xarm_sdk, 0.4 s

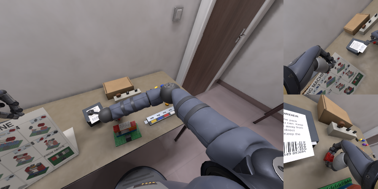R 504 65 19, 0 0 -100, 94 -34 0, 26, tips 15 26 124, 23 68 125, 6 67 125, -10 40 61, -21 40 55. L 398 360 321, 0 0 -100, -100 0 0, 0, tips 15 -41 124, 23 -50 125, 6 -49 125, -10 -41 60, -22 -40 55. Base. Head -13 46. Camera 129 -18 600, 68 -16 -72, -23 -97 0
right.set_servo_cartesian([503.6, 65.0, 18.8, -180.0, 0.2, 69.9])
right.set_gripper_position(233)
right.move_thumb(15.1, 26.4, 124.5)
right.move_index(23.4, 67.9, 125.4)
right.move_middle(5.7, 67.5, 125.0)
right.move_ring(-9.8, 39.9, 60.6)
right.move_little(-21.0, 39.5, 54.9)
left.set_servo_cartesian([397.6, 359.8, 321.1, -179.9, 0.0, -90.0])
left.set_gripper_position(0)
left.move_thumb(15.0, -41.2, 123.5)
left.move_index(23.4, -50.0, 125.2)
left.move_middle(5.9, -49.5, 124.6)
left.move_ring(-9.8, -41.1, 60.2)
left.move_little(-21.6, -40.3, 54.8)
base.move(0.0, 0.0, 0.0)
head.move(-13.2, 45.8)

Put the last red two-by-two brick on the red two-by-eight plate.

right.set_servo_cartesian([498.5, 59.7, 59.3, -179.9, 0.1, 73.1])
right.set_gripper_position(104)
right.move_thumb(16.9, 46.9, 118.1)
right.move_index(22.5, 57.5, 122.5)
right.move_middle(5.4, 57.0, 121.2)
right.move_ring(-9.7, 41.2, 57.1)
right.move_little(-21.2, 40.6, 51.9)
left.set_servo_cartesian([397.5, 359.7, 321.2, -179.9, 0.0, -90.0])
left.move_thumb(15.1, -43.5, 122.7)
left.move_index(23.4, -48.7, 125.0)
left.move_middle(6.1, -48.5, 124.0)
left.move_ring(-9.9, -41.1, 59.5)
left.move_little(-20.7, -40.2, 54.2)
base.move(-0.1, 0.0, 0.0)
